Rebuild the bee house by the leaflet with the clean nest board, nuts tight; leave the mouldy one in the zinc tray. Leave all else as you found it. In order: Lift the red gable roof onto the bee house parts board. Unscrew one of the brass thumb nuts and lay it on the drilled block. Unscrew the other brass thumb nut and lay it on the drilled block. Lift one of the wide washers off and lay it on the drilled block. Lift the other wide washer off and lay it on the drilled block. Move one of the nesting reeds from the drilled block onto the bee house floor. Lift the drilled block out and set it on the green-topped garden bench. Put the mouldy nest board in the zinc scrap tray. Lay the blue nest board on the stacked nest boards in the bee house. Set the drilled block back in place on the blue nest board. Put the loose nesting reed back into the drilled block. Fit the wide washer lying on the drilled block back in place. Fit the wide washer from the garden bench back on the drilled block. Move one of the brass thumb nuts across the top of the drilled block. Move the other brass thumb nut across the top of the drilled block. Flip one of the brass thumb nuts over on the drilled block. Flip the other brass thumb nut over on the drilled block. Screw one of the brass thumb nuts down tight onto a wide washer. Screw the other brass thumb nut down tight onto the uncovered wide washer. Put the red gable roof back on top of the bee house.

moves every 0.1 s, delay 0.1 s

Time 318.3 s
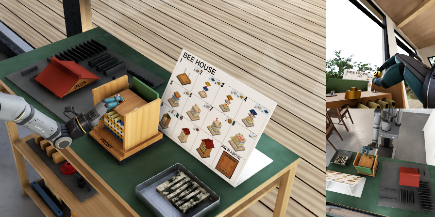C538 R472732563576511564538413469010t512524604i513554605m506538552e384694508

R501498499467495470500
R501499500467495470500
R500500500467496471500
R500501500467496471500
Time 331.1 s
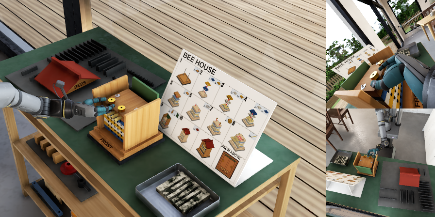C538 R460740571576511564565500424022t512515604i513563605m505536562e381690508

R477474479
R477466479499500501500
R478464481499500501500
R482469485
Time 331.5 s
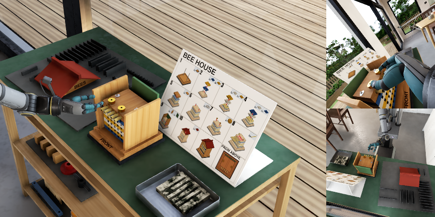C538 R452731564576513564565500424022t512515604i513563605m505536562e372680502

R489481491
R496491496
hold
hold
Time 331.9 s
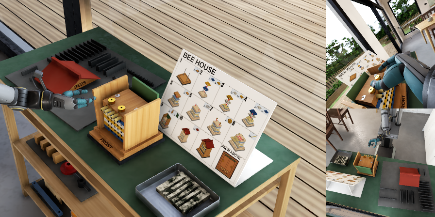C538 R448725561575514564565500424022t512515604i513563605m505536562e363674498

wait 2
R501499502499498500500
R502498507496495501500
R504497514493490501500
R506495523488483502500
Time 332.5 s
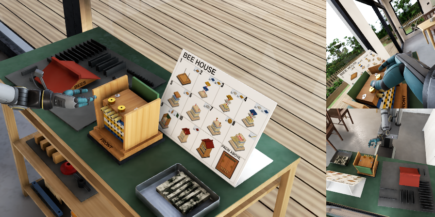C538 R448724562573516566567498426022t512515604i513563605m505536562e363674498

R505494529483477502500
R503494532477472501500
R498495532472468500500
R494497528466465499500
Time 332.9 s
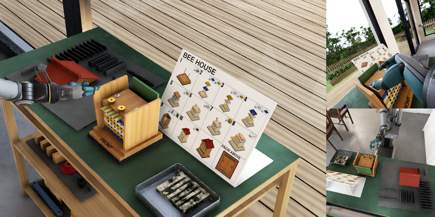C538 R449723573553533578585486449022t512515604i513563605m505536562e362673496

R489500520462463498500
R486503507458463497500
R484506494455463496500
R485509479454465496500
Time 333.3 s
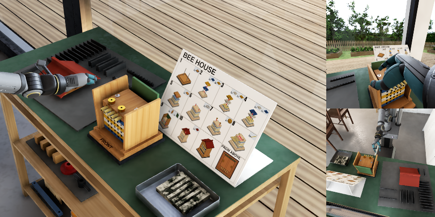C538 R444725579521567571596471500022t512515604i513563605m505536562e359671494

R486509468455469498500
R488508458458473499500
R490505455462478500500
R492503456468482501500
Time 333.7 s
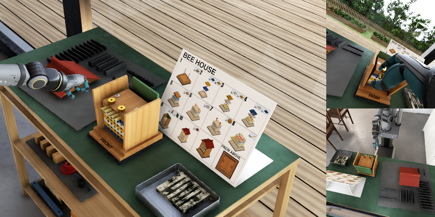C538 R438729567504595531586481548022t512515604i513563605m505536562e355670493

R494500462475487502500
R495499472482491502500
R498499483490495501500
R500500493495498501500
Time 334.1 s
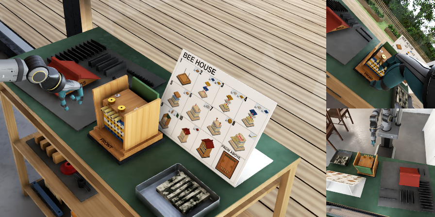C538 R436729553501600502577498564022t512515604i513563605m505536562e353669492

R501500498
hold
hold
B503500500
B514500500
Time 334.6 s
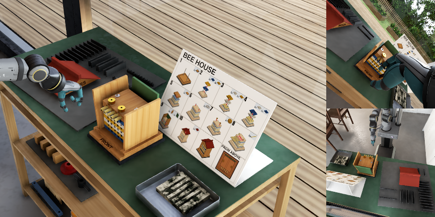C538 R436729552500600500576500565022t512515604i513563605m505536562e353669492

B529500500
B544501501
B554501501
B558501501
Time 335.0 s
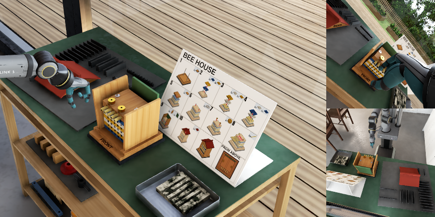C538 R443729558500600500576500565022t512515604i513563605m505536562e361669498

B556501500
B547501500
B533500500
B516500500
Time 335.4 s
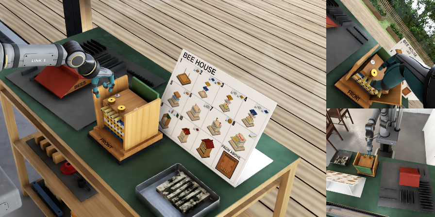C538 R461729573500600500576501565022t512515604i513563605m505536562e377669512

hold
hold
hold
hold
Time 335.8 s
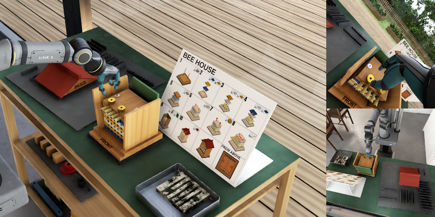C538 R463729575500600500576500565022t512515604i513563605m505536562e380669515

hold
hold
R501510499t500502500i500498500
R502520498t501508499i501493499m500500499
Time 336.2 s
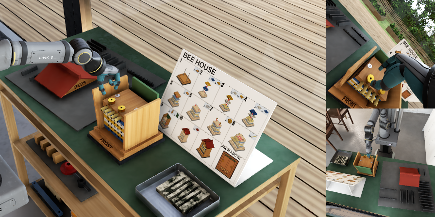C538 R463729575500600500576500565022t512515604i513563605m505536562e380669515

R502528497500501500500t500503500i500497500m500500501
R502528498t500499500i500501500
R502519498t500497501
R501510499
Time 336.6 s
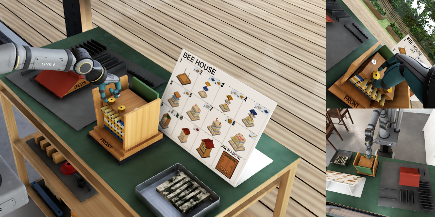C538 R464738575500600500577500564018t513518604i513561605m505536562e382670515

hold
R500500500t500503500i500498500
Rt500506500i500496500
Rt500506500i500496500
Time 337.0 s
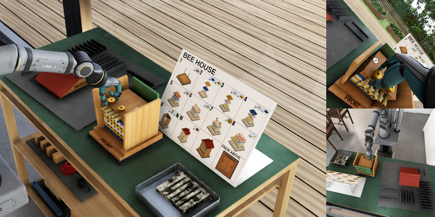C538 R464740574500600500577500564018t513518605i513561605m505536563e383670515

Rt500506500i500496500
Rt500505500i500496500
Rt500504500i500496500
Rt500502499i500498499
